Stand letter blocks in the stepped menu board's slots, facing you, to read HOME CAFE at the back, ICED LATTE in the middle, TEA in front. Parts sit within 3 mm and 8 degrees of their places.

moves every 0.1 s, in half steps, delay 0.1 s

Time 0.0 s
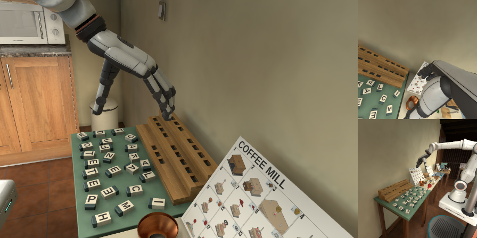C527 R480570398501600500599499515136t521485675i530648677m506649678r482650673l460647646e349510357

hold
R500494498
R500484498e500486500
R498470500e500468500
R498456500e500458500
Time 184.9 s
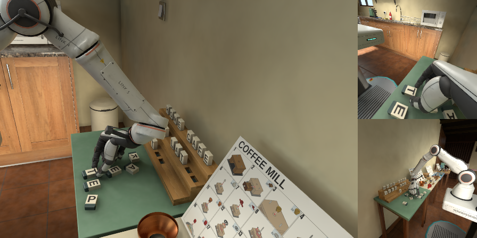C527 R444648437459589480451497587013t522541677i522590678m509561605r486557594l470556584e422519407

Rt500506498i500494498m500501497r500501496l500500497
Rt501510497i501492497m500499495r500500496l501500496
R500496498m500500495r500500496l501501496
R504484498502500498500t501509498i501492498m500500495r500500496l501501496
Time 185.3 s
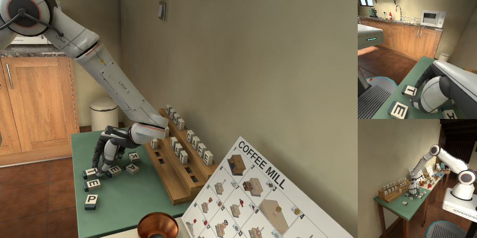C527 R444648437459589480451497587012t522542676i522589677m509561602r486557590l470556581e422519407

R512468496504500492500m500500495r500500496
R528454491511502478500m500500496r500501496l500501497
R548448488519504467500m500500496r500501496l500501497
R573444483526506455500m500500496r499501496l500501497
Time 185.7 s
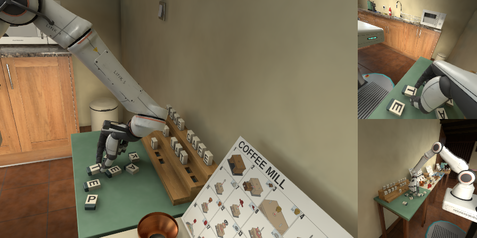C527 R449641436469594486452497587012t522542676i522589678m509562596r486558586l470557577e418513405

R589444479528508449500
R601448478528508447500m500500496r499501497l500501497
R603458478528506449500
R607464480528504451500m500501497r500502498l500501498
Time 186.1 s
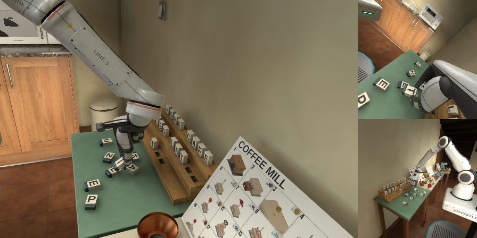C527 R471630433506600507455496589012t522542676i522589678m510562591r486558581l469559574e409501396

R607468480526506451500
R607474480526508449500m500502499r500502499
R605480480530506445500
R603488480532506441500
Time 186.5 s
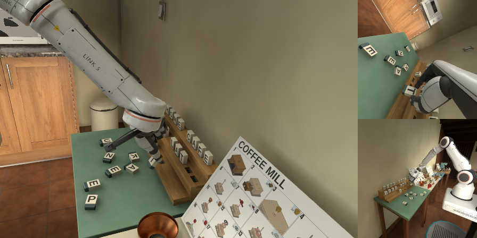C527 R497623429542587525457494590012t522542676i522589678m510563589r486560580l469559572e408501390

R591496481532508439500
R565504486530508443500
R538510491526508451500
R516510495519506463500
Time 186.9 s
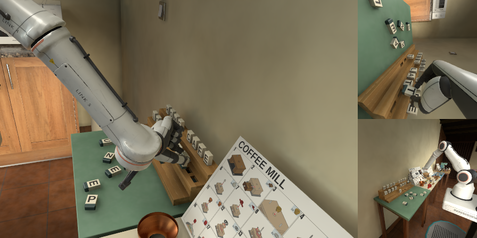C527 R516621426574556538459492591013t522542676i522589678m510564589r486561580l469559572e414507383

R504510498515504475500
R500506500509502486500
R498502500
R496498502500500498500
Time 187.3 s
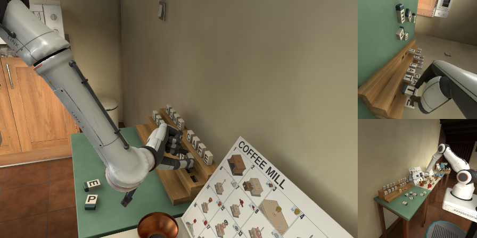C527 R518621426582540540460490591013t522542676i522589678m510564589r486561580l469559572e418513380

hold
hold
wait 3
R498500502
hold
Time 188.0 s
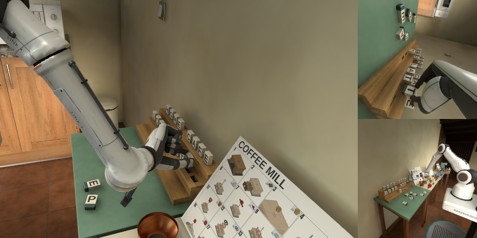C527 R518621426582540540460491591013t522542676i522589678m510564589r486561580l469559572e418513380

hold
hold
R498508500
R498516502500500502500
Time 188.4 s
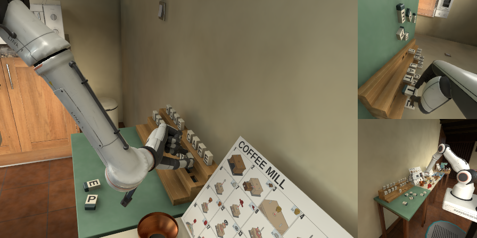C527 R518622426582540540460491591013t522542676i522589678m510564589r486561580l469559572e419513380

R498520502
R498518502
R500516502
R500512502
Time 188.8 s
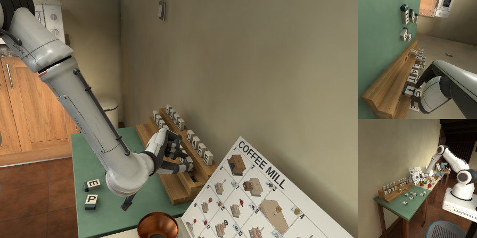C527 R518626427582541540460490591013t522542676i522589678m510564589r486561580l469559572e421515380

R498506500
hold
hold
R498498500
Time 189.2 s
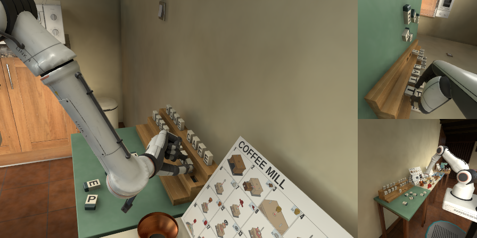C527 R518628427582540540460490591013t522542676i522589678m510564589r486561580l469559572e422517380

Rt500506499i501493498
R498500500t500502500i500498500
Rt500499500i500501500
R500500498t500499500i500502500
Rt500498500i500502500
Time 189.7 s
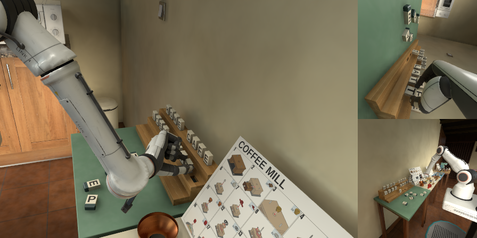C527 R518628427582541540460490591014t521542676i521590678m510564589r486561580l469559572e422517380

R498498496t500498500i500502500
R492496494t500498500
R484492489
R474490489498500502500i500502500m500499502r500499501l500499501
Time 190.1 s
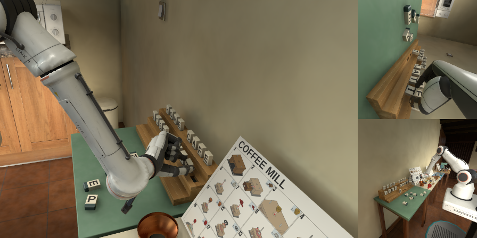C527 R518628426582541540460490591018t521539676i522593678m510564589r486561580l469559572e422517380

R464486493494498508500m500497505r500499502l501497504
R456484498487494518500t500499500i500502500m500496508r500497509l501497508
R450484508479492531500m499499510r500500507l501497507
R443488516472490543500m499500506r500499504l501500503
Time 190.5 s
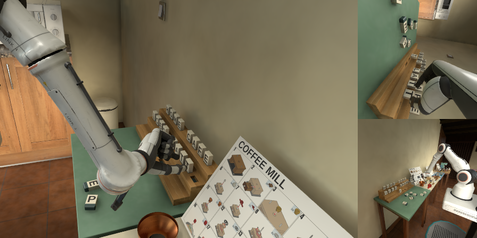C527 R511626424579547540459492591018t521539676i522595678m510561594r486559583l469556576e417510380

R437494524466488549500m500500505r500500503l501500502
R433496527464488553500m500500503l501500502
R429500533464488553500m500502505r500500503
R429506535464488553500m500501503r500500503l500500503
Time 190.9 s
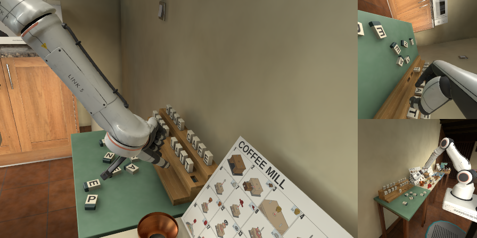C527 R496627428554578531453497588018t521538676i522596678m509560601r486558590l470556581e408501387

R429510537464488553500t500499501m500501503r500500503
R430514539462488553500l500500502
R432518541462488555500r500499502
R436522542462488557500
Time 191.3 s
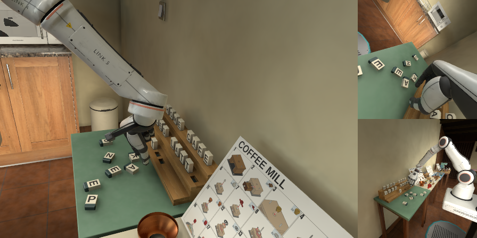C527 R479630435518598510446501584020t521537677i522596678m509562605r486558593l470555584e410502397

R447524536462488557500
R459526530464488555500
R473524521468490547500
R485520513475492537500
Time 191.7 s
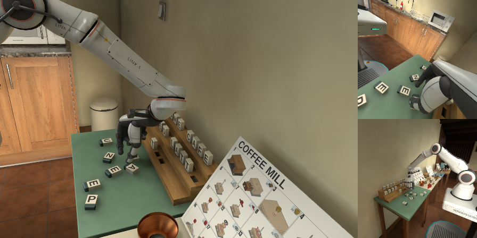C527 R466635442477596483438499579020t521537677i522596678m509562605r486557594l470555585e421518409

R494514508483494527500
R496510504489496518500
R498506500494498510500
hold
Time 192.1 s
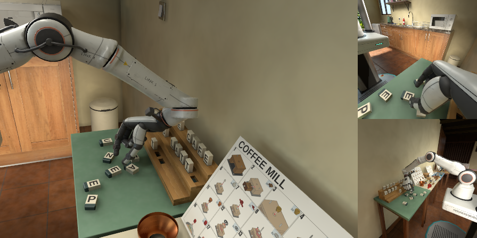C527 R463638443459585468435497576020t521537677i522596678m509562605r486557594l470555585e429535415

hold
hold
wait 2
R500498498
R500498496
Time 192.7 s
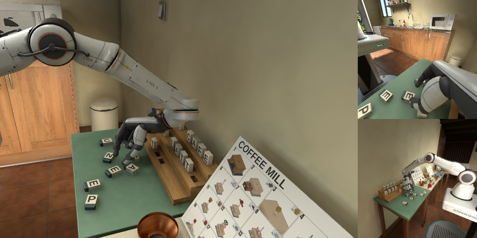C527 R463638443458584467435497576020t521537677i522596678m509562605r486557594l470555585e429537416

hold
hold
hold
R492516496
R488532492
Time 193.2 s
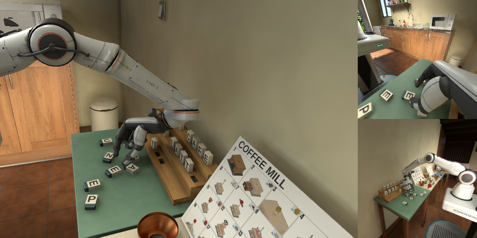C527 R463638443458584467435497576020t521537677i522596678m509562605r486557594l470555585e430537416

R490538492
R496532498
R500524500
R500516498500500498500
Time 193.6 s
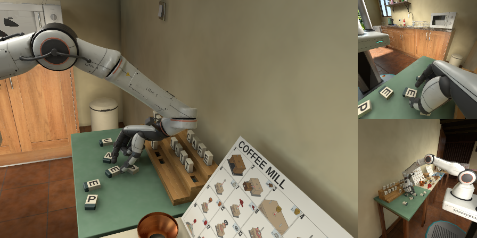C527 R462646442457584467435497576020t521537677i522596678m509562605r486557594l470555585e431540416

hold
R498500498
hold
hold
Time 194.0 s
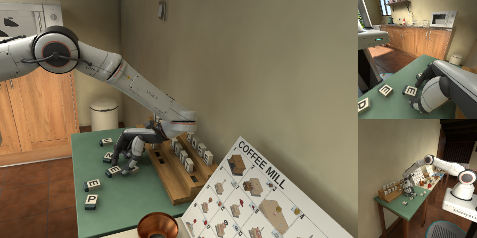C527 R462648442458584467435497576020t521537677i522596678m509562605r486557594l470555585e431542416

Rt500506500i500495500
hold
Rt500507500i500495500
Rt500506500i500495500
Rt500503499i500498499
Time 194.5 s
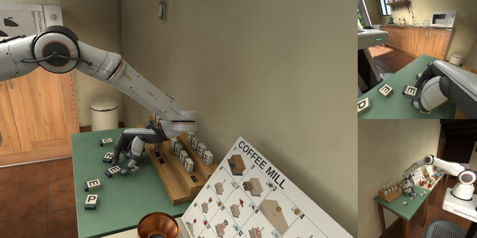C527 R462648442458584467435497576013t522542677i522592678m509562605r486557594l470555585e431541416

Rt500506498i501494498m500500498r500500497l501500498
Rt500509497i501491497m500499495r500500496l501501496
Rt500505498i500495499r500500496
R502492498t500504499i500496499m500500495r500500496l501501496
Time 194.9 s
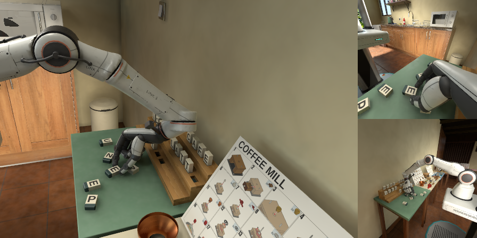C527 R462648442458584467435497576011t522544677i522590678m509561602r486557591l470556582e431541416

R510478494m500500495r500500496l500501497
R526464489502500498500r500501496l500501497
R543456480504502494500m500501497l500501498
R561452466513506480500t500505499m499501498r499502498
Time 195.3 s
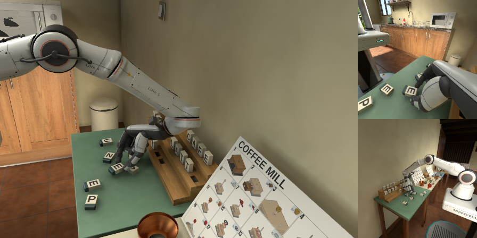C527 R466643440459585468435497576012t521543677i522590678m510561597r486557586l470557578e431541415

R580444455527510461500r499502498l500500499
R588440449536512447500m500500499
R590444445540514439500t501506499i501495499m500500498r500501498l500500499
R592452445542514438500t501507498i501494498m500501497r500501498l501501498
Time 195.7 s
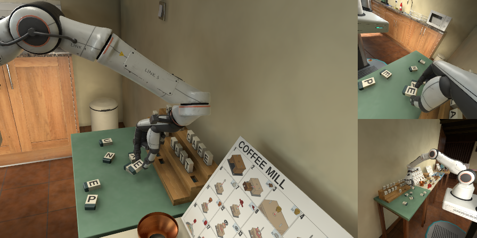C527 R485632432485598489441500581012t521543677i522591678m509562595r486559584l469558577e428527404

R594458444542514438500t501508498i501493498m500501496r500501497l501501497
R590466447542516438500t501509498i501492498r500501497l500501497
R580474453542514440500t501509498i501491498m500501497r500501497
R568482459540514439500
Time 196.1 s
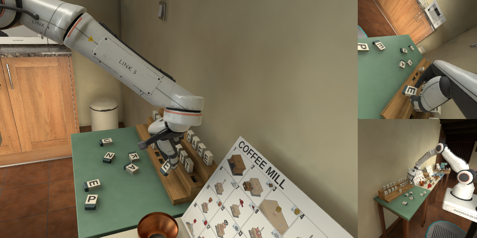C527 R508624422531593520450498587012t522544676i522591678m509563591r486560581l469559573e419513389

R555492466538516441500
R539502473536514445500
R523508481530512453500
R510510488523510463500
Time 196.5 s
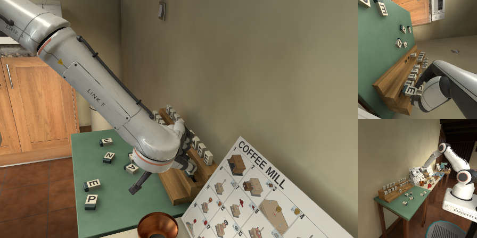C527 R521621416567565536458493590012t522544677i522590678m509564589r486561580l469559573e417511379

R502510496517506473500
R498506500511504482500
Rt501508498i501492498
R496500500502500498500t500507498i500493498l500501499
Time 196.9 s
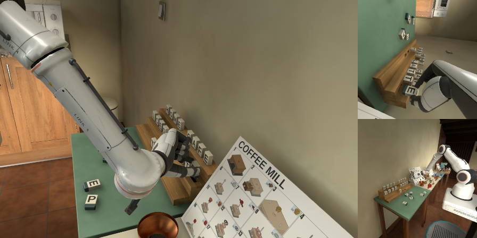C527 R522621415579548539460491591012t522544677i522590678m509564589r486561580l469559573e419514376

Rt500503499i500496499m500499501r499500500l501500500
Rm500499503r500499502l501499502
R500504502t500504499m500499504r500499503l501498503
R500514504500498502500r500499503l501499503
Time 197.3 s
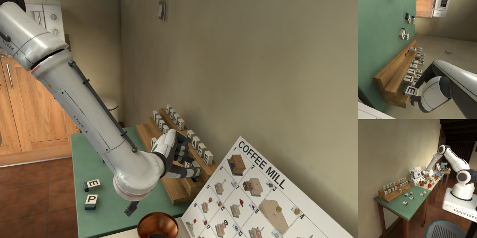C527 R522622415579547539460490591012t521543676i521591678m509563591r486560581l469559574e419514375

R500522506500498504500
R500520504m500500502r500500501
R500516500
R500514498
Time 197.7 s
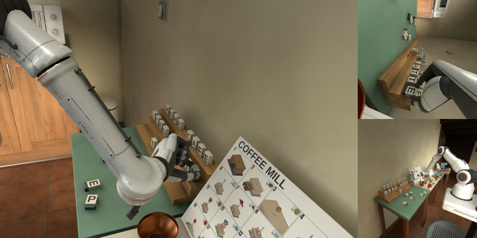C527 R523626416577549540459490591012t521543676i522591678m509563594r486559584l469558576e421517376

R498510500500502500500
hold
hold
hold
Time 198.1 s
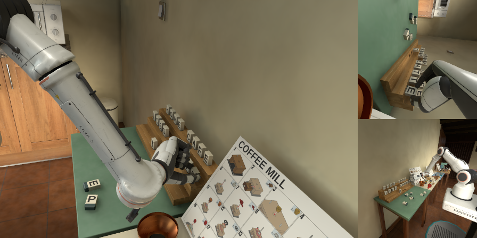C527 R523628416578549539460490591012t521543676i521591678m509563594r486560584l469558576e422519375

R498500500t500503499i500497499
Rt500501500i500499500
R498500498t500499500i500501500
Rt500498500i500501500
R498498496t500498500i500502500
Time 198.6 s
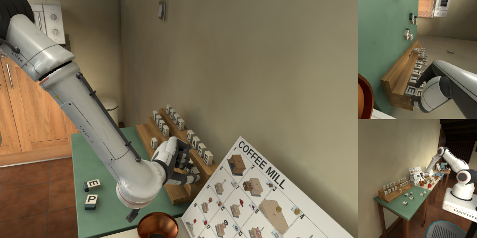C527 R523628415578549539460490591013t521543676i521592678m509563594r486560584l469558576e422519375

R494496494t500497500i500502500
R484494489i500502500
R474490489
R462486491496498506500t501498500m500499504r500498504l501498503
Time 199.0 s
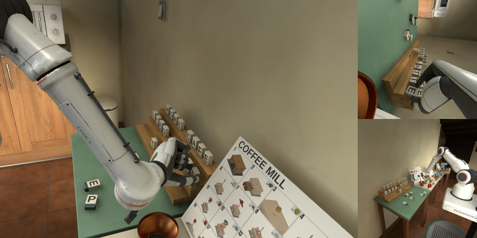C527 R522628414578549539460490591017t521540676i522594678m509563595r486560584l469558576e421518374

R452484494491498516500m500498506r500497505l500498506
R434486501483496531500t500498500m500498506r500497505
R418490509476494545500m499499505r500498504l500500505
R405494514472494553500r500500503
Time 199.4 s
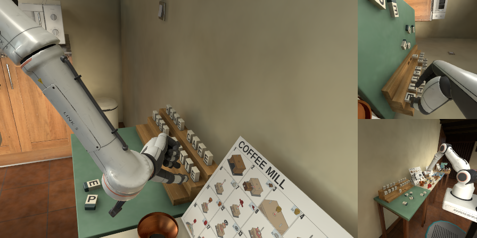C527 R510626413570560537460491591019t522538676i522595678m510561600r486557589l469556581e415510376

R393500518468494557500m500501503r500500503l501500502
R389504522468492557500r500501502l501500501
R389508524470492557500m500501502r500501502
R391514524470494557500m499501502
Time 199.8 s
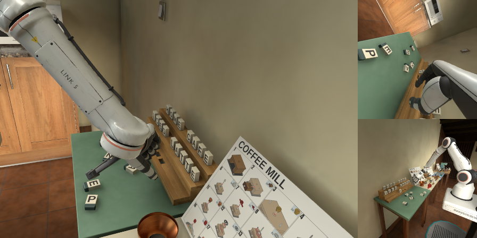C527 R487628416539589524459494591019t521537676i522596678m509561603r486556592l470556584e406500383

R395520524470494557500
R399524526468492563500
R413528525468492565500
R437526520470494557500i499500500
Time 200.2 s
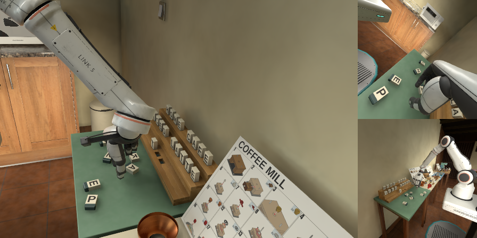C527 R462633420497600503457496590020t521537676i522596678m509562605r486557593l470556584e408500391

R463522513474494547500
R482516507483496535500
R492512504487498526500
R496506502
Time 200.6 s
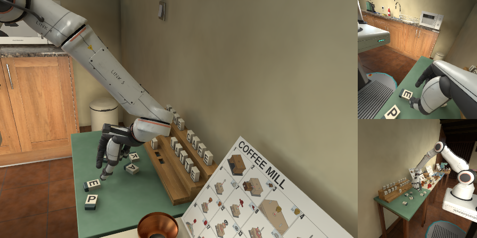C527 R451637422463592484454497589020t521537676i521596678m509562605r486557594l470556584e419512398

Ri501500500
R498498500500500500500
hold
hold
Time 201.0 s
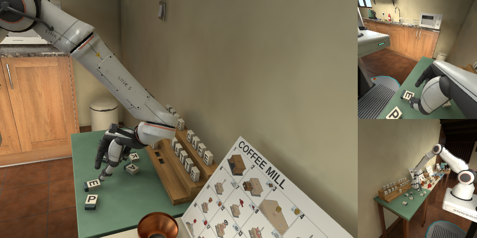C527 R451638422458589481454497589020t521537676i522596678m508562605r486557594l470556584e421515399

R494518496502500500500
R490534494
R490538494
R496532498
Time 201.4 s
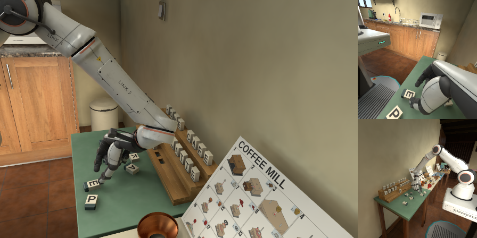C527 R450642422458589482454496589020t521537676i522596678m508562605r486557594l470556584e422517399

R498524500i499499500
R498516500
hold
hold
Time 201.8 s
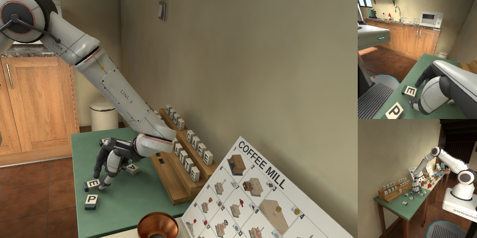C527 R449648422458589482454496589020t521537676i522596678m508562605r486557594l470556584e425521399

hold
Rt500502500i500497500
Rt500504500i500495500
Rt500504500i500495500
Rt500504500i501494500
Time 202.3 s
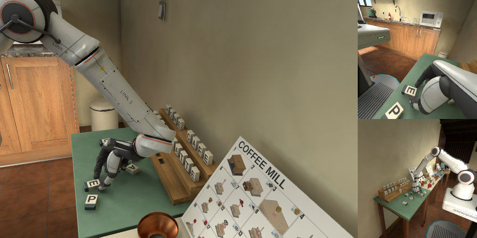C527 R449648422458589482454496589017t521539676i522594678m508562605r486557594l470556584e425521399

Rt500504500i501494500
Rt499500500i500497499
Rt500502499i500496498m500500499
Rt501507498i500493497m500500496r500501497l500500497
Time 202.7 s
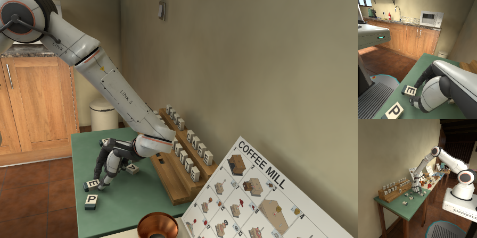C527 R449648422458589482454496589013t521541677i523590679m508562605r486557594l470556584e425520399

R500498500t501511498i500491498r500500496l501500496
R504486502502500494500m500500495r500500496
R508472508506502488500t501510498m500500495r500500496l501501496
R515464517513504474500r500500496
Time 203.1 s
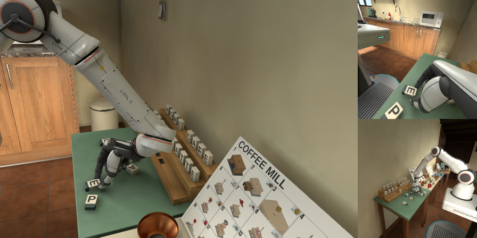C527 R450647422459590482454496589012t522542677i522589678m509562601r486557590l470556581e424519399

R527462527519504463500m500500496r499500496l501501497
R540456542528506449500m500500496r499501496l500501497
R552456554532506441500
R560460560532506439500m500500496r500501496l500501497
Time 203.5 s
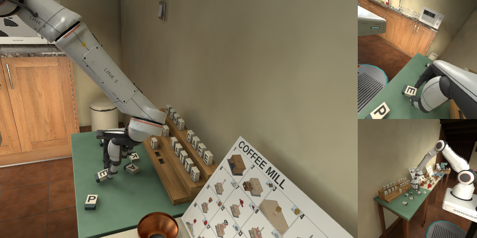C527 R458640429485599497456496590012t522542677i522589678m509563596r486557585l470557577e413506397

R564468566532506439500m500500496r500501496l500501497
R562474564532506441500
R556480556530506445500m500501497r500502498l500501498
R550488550528506449500
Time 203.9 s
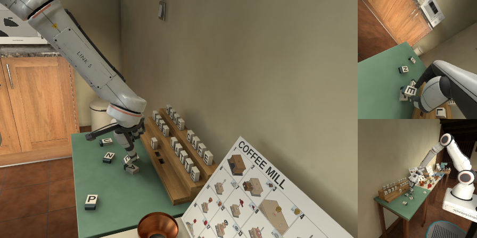C527 R474632444529594519458495591012t522542677i522589678m509563591r486558581l469559573e403497397

R544492546528506451500
R537498539528504451500t500509497r499502499
R531504533528504449500
R521510525526504453500
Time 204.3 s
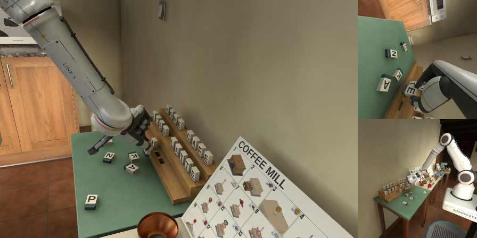C527 R486629455561573533459493591012t521542676i522589678m509564589r486560580l469559572e404498398

R513512515524504457500
R506510506517504467500
R500508502513504476500
R498504500509502486500
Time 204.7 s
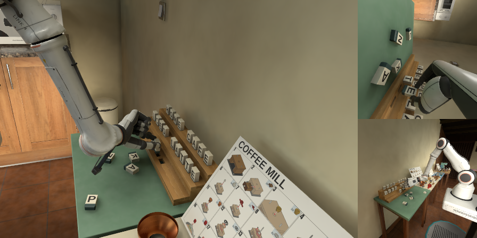C527 R490630459580546539460491591012t521542676i522589678m509564589r485561579l469559572e412505399

hold
hold
hold
hold
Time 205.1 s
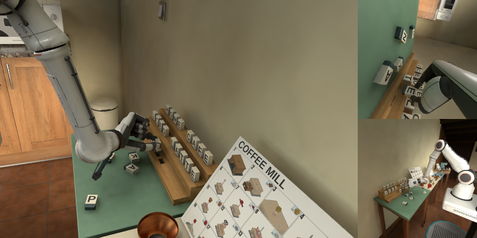C527 R490631459583540540460490591012t521542676i522589678m509564589r485561579l469559572e415508399

hold
R498498502
hold
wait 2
R498508500502496502500
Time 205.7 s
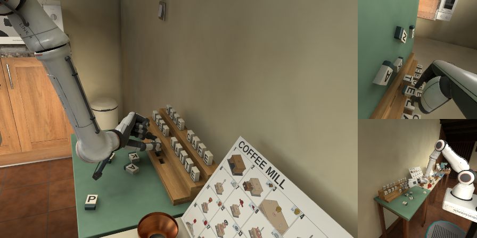C527 R490631460583540540460490591012t521542676i522589678m509564589r485561579l469559572e415508399

R498518500
R500520498502498502500
R498518500
R498516502
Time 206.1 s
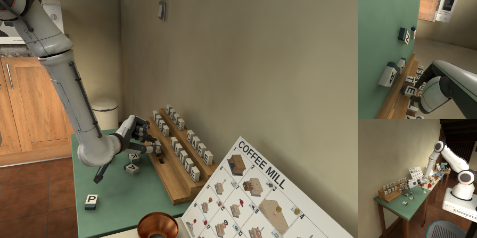C527 R490634460581540542459489590012t521542676i522589678m509564589r485561579l469559572e417511399

R498514502
R498506500
hold
hold
